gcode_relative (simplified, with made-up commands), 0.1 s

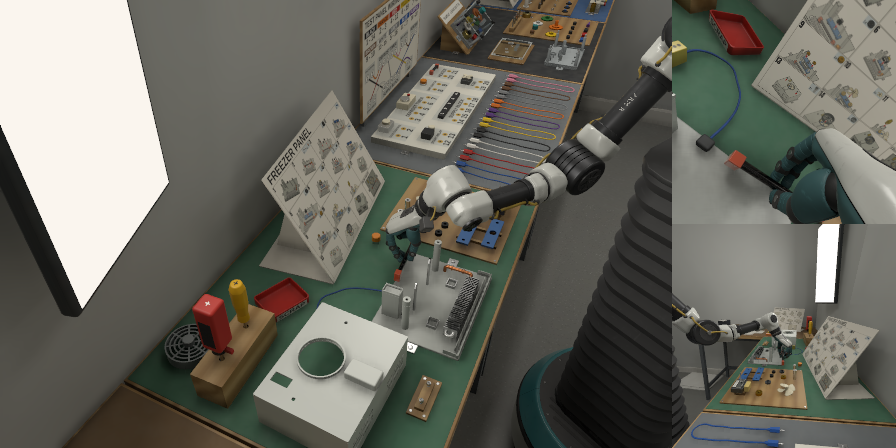R 548 -389 32, -7 12 -99, 54 -83 -14, 6, tips 15 36 125, 24 56 126, 7 57 126, -10 40 59, -21 40 54. Base. Camera 1183 322 927, -41 -65 -64, -83 55 -3

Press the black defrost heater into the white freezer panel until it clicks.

G91 G1 X-0.9 Y9.3 Z22.7 A-0.2 B0.1 C0.2 S0.0
M100 (middle) -0.3 -1.1 0.0
